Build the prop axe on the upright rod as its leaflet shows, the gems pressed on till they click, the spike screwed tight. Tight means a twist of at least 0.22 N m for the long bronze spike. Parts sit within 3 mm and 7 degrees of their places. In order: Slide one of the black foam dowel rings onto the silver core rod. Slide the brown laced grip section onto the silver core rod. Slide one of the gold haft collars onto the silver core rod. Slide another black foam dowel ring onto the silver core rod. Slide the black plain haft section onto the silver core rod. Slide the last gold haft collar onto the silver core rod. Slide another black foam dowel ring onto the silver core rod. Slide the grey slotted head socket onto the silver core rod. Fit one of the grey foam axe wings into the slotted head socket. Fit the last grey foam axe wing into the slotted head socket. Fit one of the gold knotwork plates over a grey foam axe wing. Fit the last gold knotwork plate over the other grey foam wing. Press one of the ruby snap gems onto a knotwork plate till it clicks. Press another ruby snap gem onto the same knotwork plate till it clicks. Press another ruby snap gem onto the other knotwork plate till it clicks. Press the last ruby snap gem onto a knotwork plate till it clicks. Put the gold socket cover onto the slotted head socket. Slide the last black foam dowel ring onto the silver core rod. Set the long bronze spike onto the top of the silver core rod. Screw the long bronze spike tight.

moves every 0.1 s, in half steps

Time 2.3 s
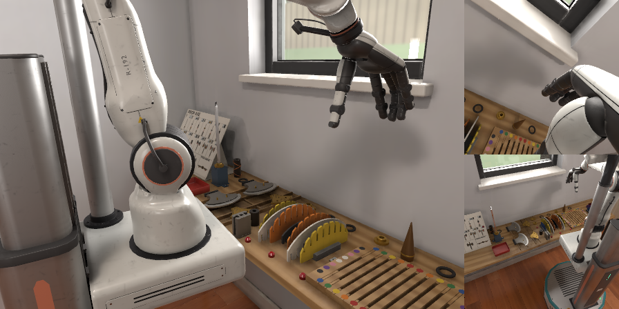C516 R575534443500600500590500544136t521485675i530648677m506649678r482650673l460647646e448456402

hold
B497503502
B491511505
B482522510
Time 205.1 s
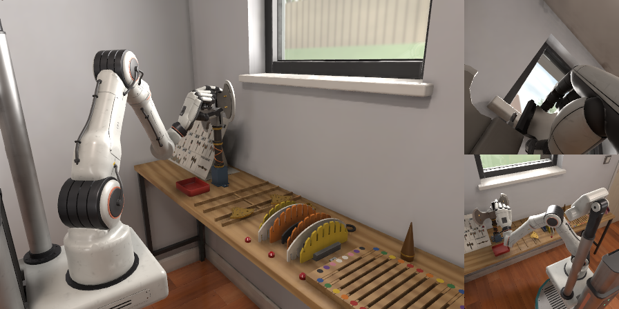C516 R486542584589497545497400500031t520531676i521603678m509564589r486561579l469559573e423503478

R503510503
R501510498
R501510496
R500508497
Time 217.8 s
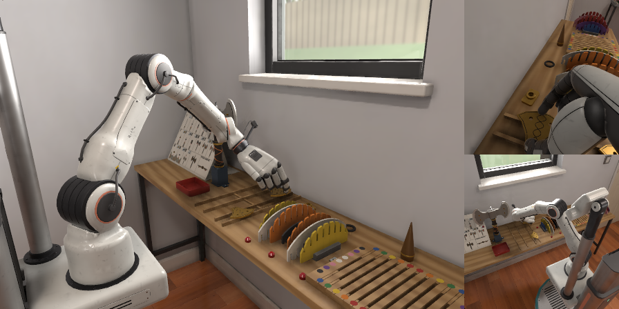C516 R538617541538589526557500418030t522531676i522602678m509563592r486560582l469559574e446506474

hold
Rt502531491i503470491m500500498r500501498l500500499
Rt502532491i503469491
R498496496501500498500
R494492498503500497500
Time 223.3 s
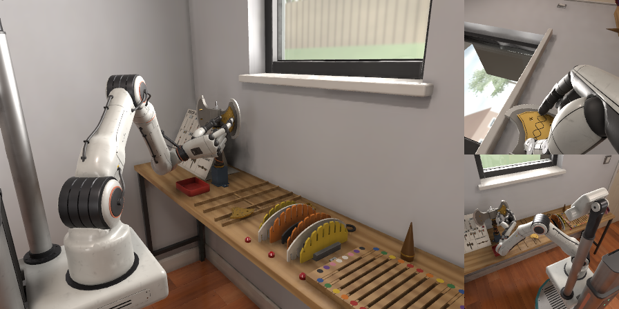C516 R489560575563449559568498426031t522531677i521602678m509564589r486561580l469559572e422520495

Rt500508498i501493498m500497510r500495505l501498508
Rt500496500i500505500m500501511r500497511l501498507
Rt500494500i500506500m500499511r500499510l500499504
Rt500493501i500507501r500500506l501498504
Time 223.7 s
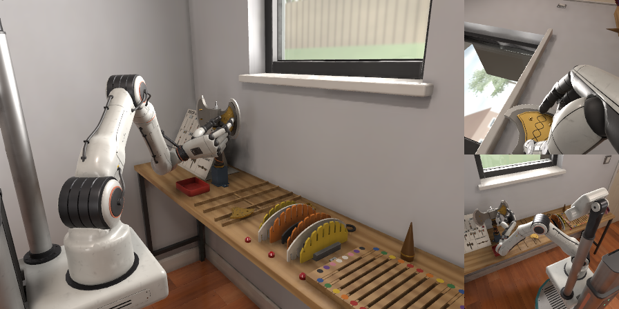C516 R489560575563449559567498426036t522527676i522607678m509562603r486557592l469556580e422520495

Ri500503500r500500503l501498504
Rt500499500r500500502l500500503
Ri500499500l500501502
R495498493
R489498488
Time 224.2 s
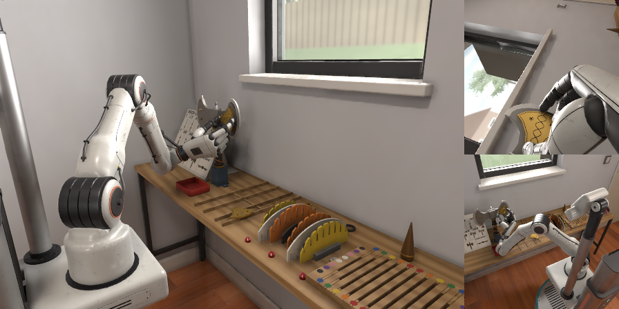C516 R489560575563449559567498426039t522525677i522608678m509561605r486557594l470556584e422520495

R479496479
R471496472
R468498473
R471500472
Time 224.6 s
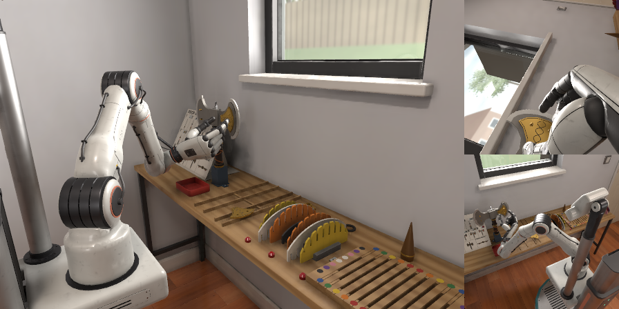C516 R483560570563450559568498426039t522525677i522608678m509561605r486557594l470556584e419517493

R479498479
R486496485
hold
R498498496
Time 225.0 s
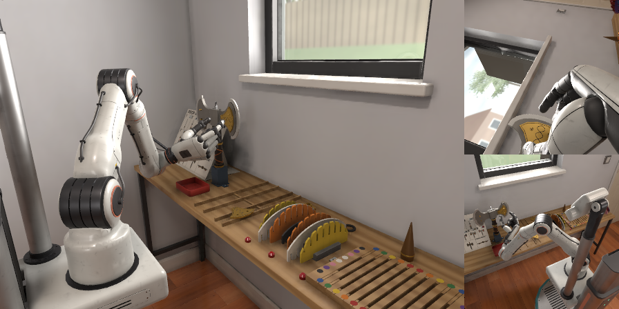C516 R479560567563450559568498426039t522525677i522608678m509561605r486557594l470556584e418515492

hold
hold
R501500496500498497500t500499500i500501500
R504504493495494496500
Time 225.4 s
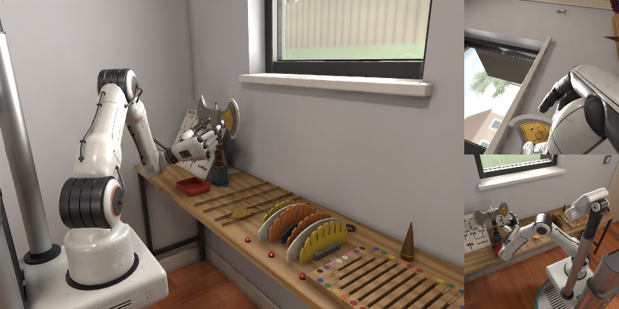C516 R479560567562449559568497427039t522524677i522608678m509561605r486557594l470556584e418516492

R507510485491490492500
R510512479486486488500
R514516475482482484500
R514518472480478483500
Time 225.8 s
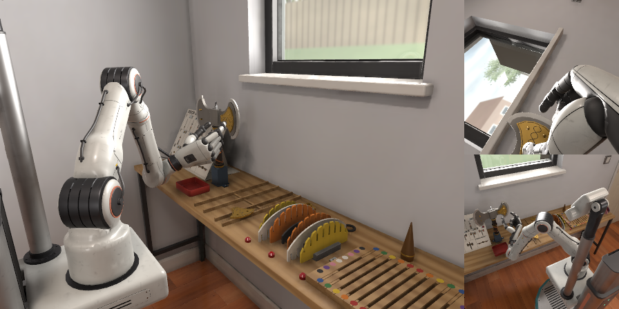C516 R481563564551451571574484435040t522524677i522609678m509561605r486557594l470556584e422514490

R515522471478476483500
R515520471476476482500
R518520470479478482500
R518520470479476482500
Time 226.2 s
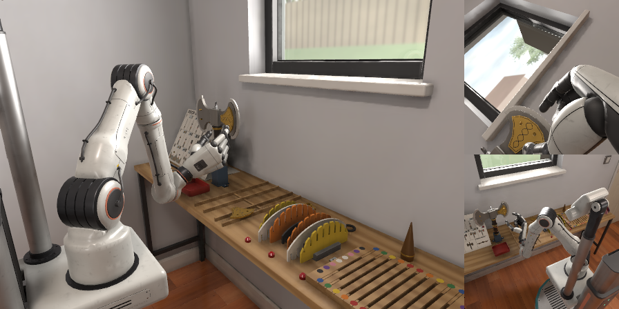C516 R483568559531460586581464454040t522524677i522609678m509561605r486557594l470556584e431513487

R515520473477476480500
R516518472477476480500
R516518472478476483500
R516518472478478483500
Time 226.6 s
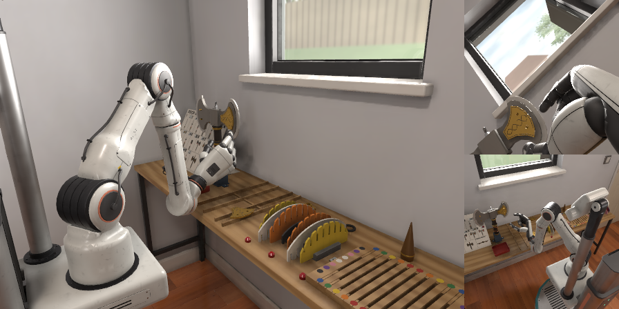C516 R485573554509473596582447478040t522524677i522609678m509561605r486557594l470556584e445512481

R515516473479478482500
R514514478480480483500
R514514478480480483500
R514514478480480483500
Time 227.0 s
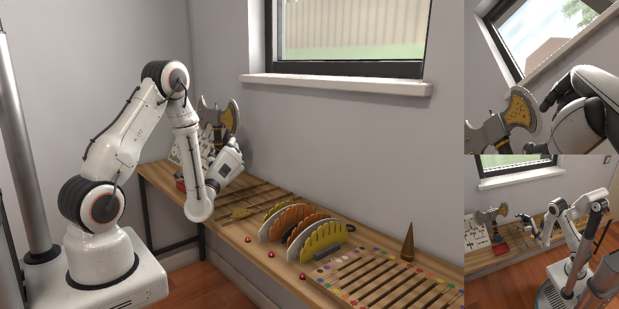C516 R487578550490488599576435500040t522524677i522609678m509561605r486557594l470556584e457510471

R514514478479480485500
R513514479478480483500
R515514479477480480500
R515514479477478480500
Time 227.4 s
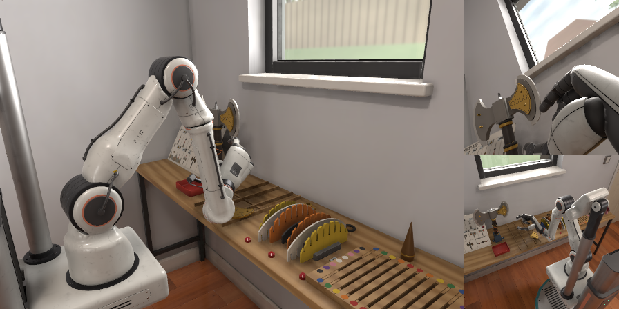C516 R489582546476503597568429519040t522524677i522609678m509561605r486557594l470556584e464508460

R515516479474476481500
R517516478474476481500
R515514479474478481500
R515514479474478478500
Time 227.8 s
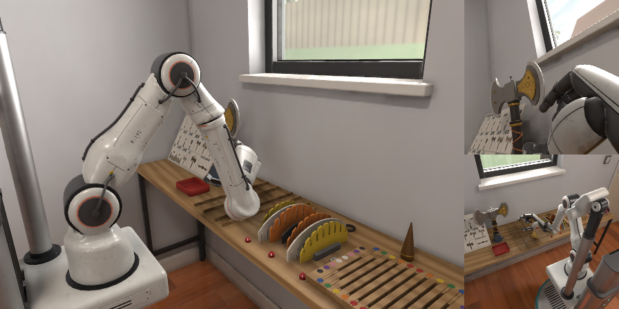C516 R491588541458525587550426545040t522524677i522609678m509561605r486557594l470556584e466506451

R514516481474476478500
R514516481474476481500
R513516482474478481500
R513514482476478479500
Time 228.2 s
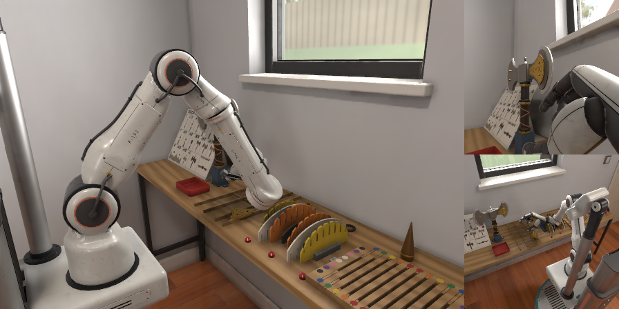C516 R494593536449547572530431566040t522524677i522609678m509561605r486557594l470556584e466504446

R511514481476476479500
R511516481476476479500
R510516482476476479500
R509516484476476479500
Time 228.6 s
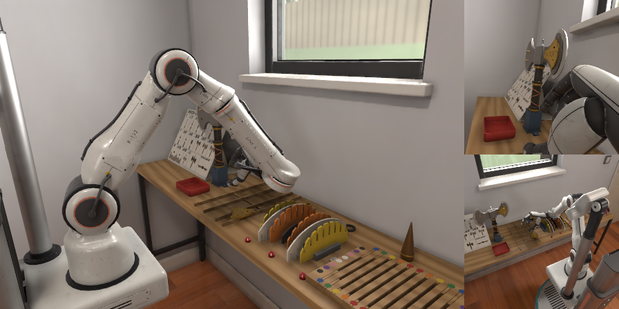C516 R496599531445566552506442581040t522524677i522609678m509561605r486557594l470556584e467504445

R509516484477478480500
R507518482477478480500
R506518484477476480500
R506518484477476480500
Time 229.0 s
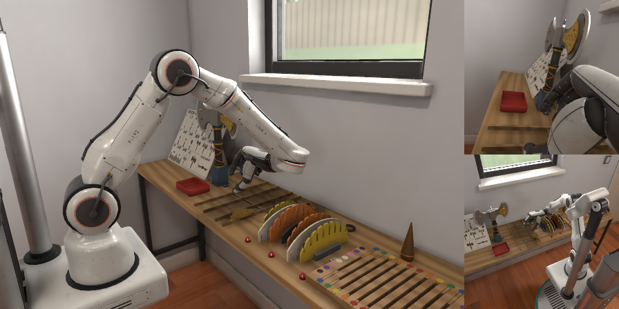C516 R498604526448580529483457589040t522524677i522609678m509561605r486557594l470556584e467505447

R506518484477476480500
R506518484476476479500
R505518485476476479500
R506518484477476480500
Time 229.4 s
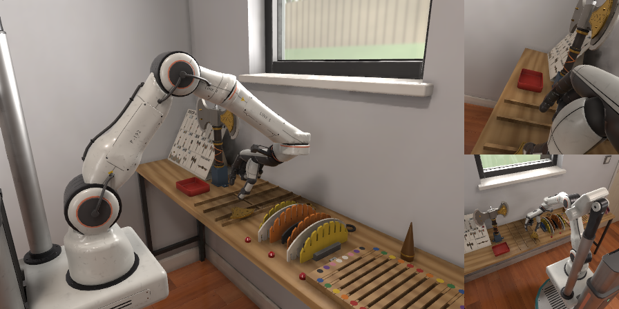C516 R500609522456589507464475590040t522524677i522609678m509561605r486557594l470556584e466506451

R505518485479476482500
R503518487480480483500
R502514489483484486500
R501508490489488491500
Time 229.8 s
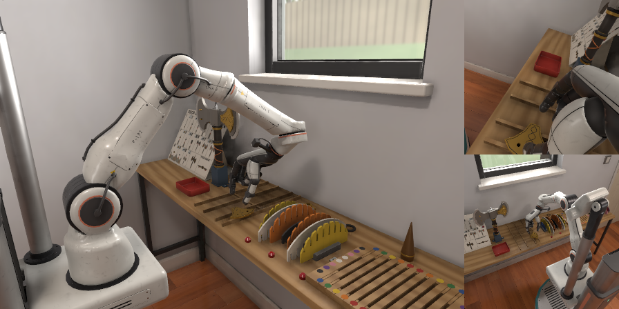C516 R502614517469594485447496585040t522524677i522609678m509561605r486557594l470556584e466507455

R500504494494494495500
R500500497497496497500
hold
hold
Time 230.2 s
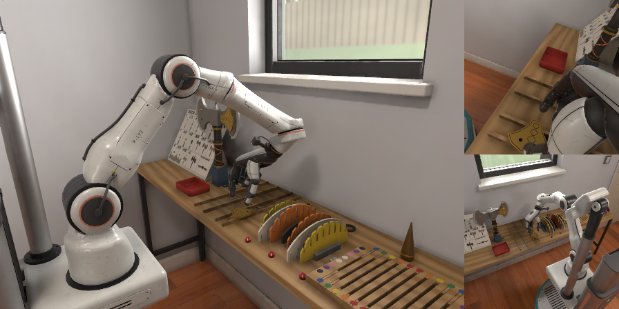C516 R502615517472594481444500583040t522524677i522609678m509561605r486557594l470556584e466507456

hold
hold
hold
R498500499
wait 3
R498506499
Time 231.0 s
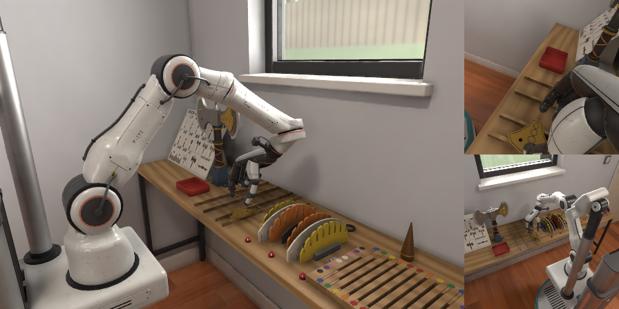C516 R502615517472594481444500583040t522524677i522609678m509561605r486557594l470556584e466507456

R498514499
R497526497
R497534497
R497534497
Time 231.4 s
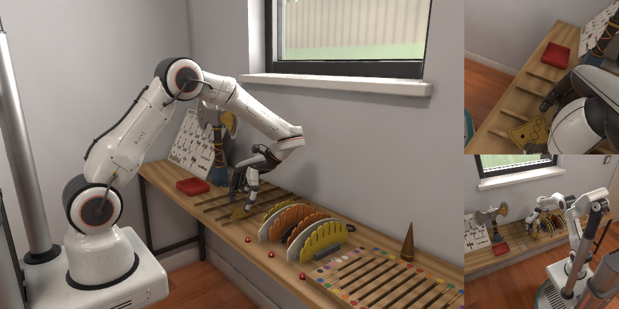C516 R501621517471594480444500583040t522524677i522609678m509561605r486557594l470556584e467509457

R498526499
R498520499
R498514499
R500506497
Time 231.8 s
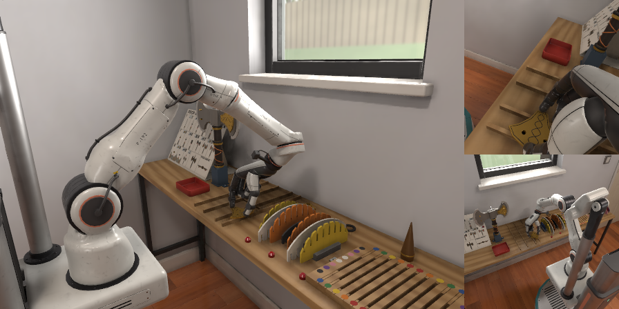C516 R501625517471594480444500583040t522524677i522609678m509561605r486557594l470556584e469511458

Rt499500500
hold
Rt498500500i499500500
hold
R498500499
R498498499t498503500
Rt499505500
hold
Rt499505500
Rt499505500
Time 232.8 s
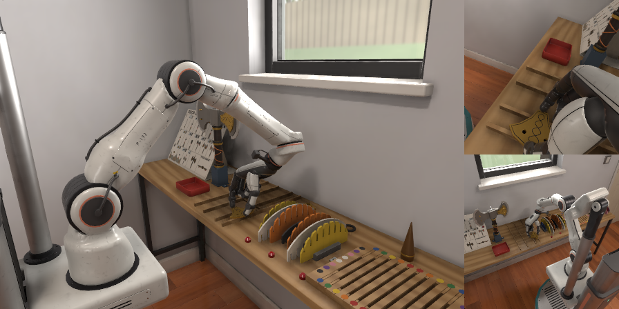C516 R501625517472594480444500583038t522527677i521611678m509561605r486557594l470556584e469511458

Rt499505500
R498498499t499506500
Ri501499500
R498498499t500506500
Rt500506500
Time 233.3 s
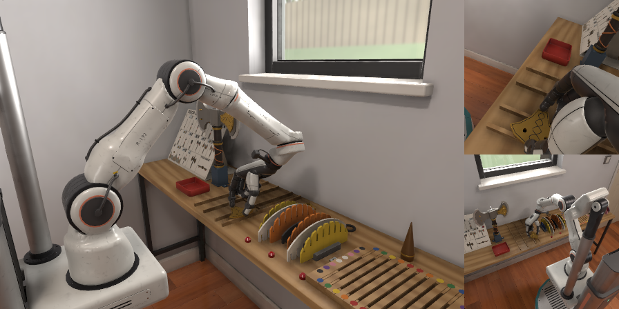C516 R501625517472594481444500583035t522530677i521612678m509561605r486557594l470556584e469511458

Rt500506500i500499500
R498498499t500506500
Rt500506500
R500498497t499505499
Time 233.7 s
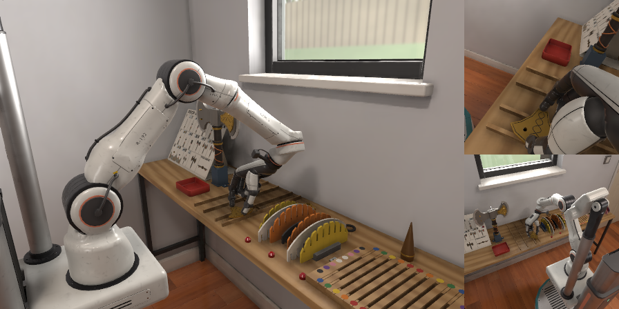C516 R501624517472594481444500583028t522537677i521611678m509561605r486557594l470556584e468510458

Rt499505499
R498498499t499506498i500493499r500500499
Rt501518495i501480497m500500497r500500496l501500497
R498496499t503530490i503468493m500499495
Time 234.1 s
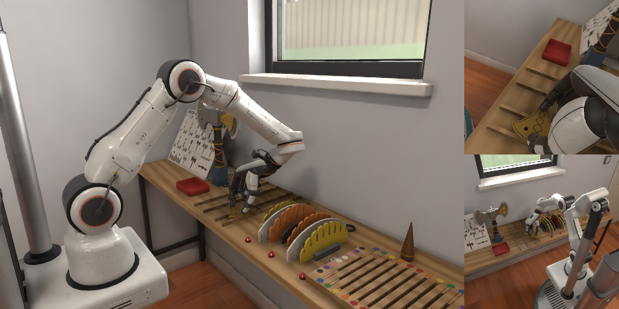C516 R501624517471594481444500583025t521540677i521610678m509561604r486557593l470556584e468510458

Rt503534489i504464492m500500495r500500496l501501496
Rt503534488m500500495r500500496l501501496
R498496499m500500495r500500496
R498492499m500500496r500501496l500501497
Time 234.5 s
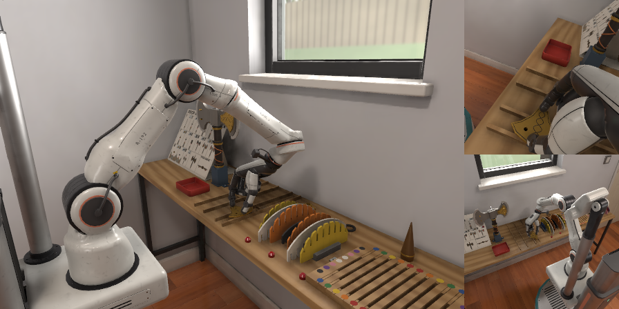C516 R501624517472594481444500583025t521539677i521610678m509561597r486557587l470557578e468510458

R498484499m500500496r500501496l500501497
R498474499m500500496r500501496l500501497
R500468497m500501496r499501496l500501497
R500472497
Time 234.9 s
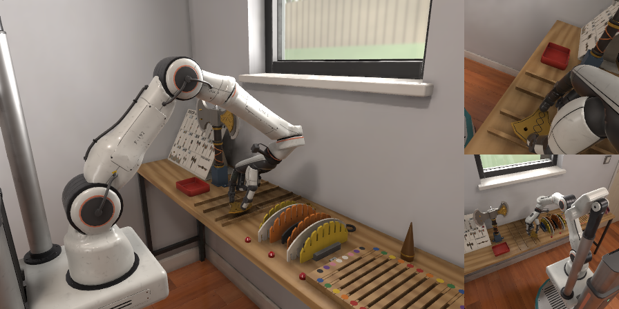C516 R501620517472594481444500583025t521539677i521610678m509561592r486558583l470558575e466508457

R498480499m500502498r499502498l500501498
R498490499
hold
Rm500501499r500502499
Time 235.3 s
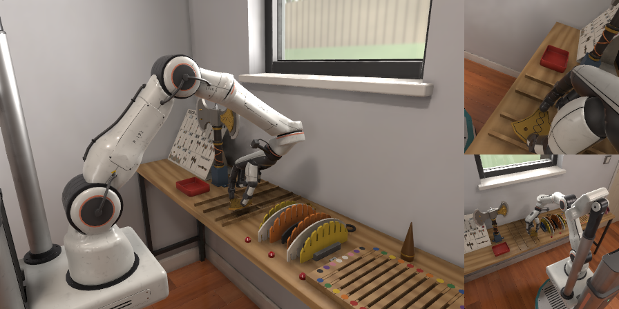C516 R501617516472594481444500583026t521539677i521610678m509564589r486561580l469559572e466508456

hold
hold
R499496502502502501500
R496494505505506504500
R492488509509510505500
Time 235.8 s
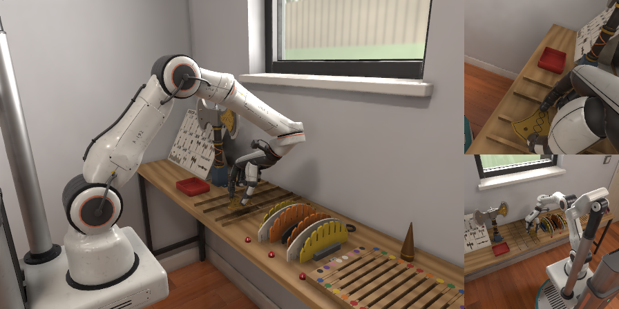C516 R501616518469594484446497584026t521539677i521610678m509564589r486561580l469559572e466507456

R490484515513514509500
R487480521516520512500
R485478524518524516500
R483476525520526517500
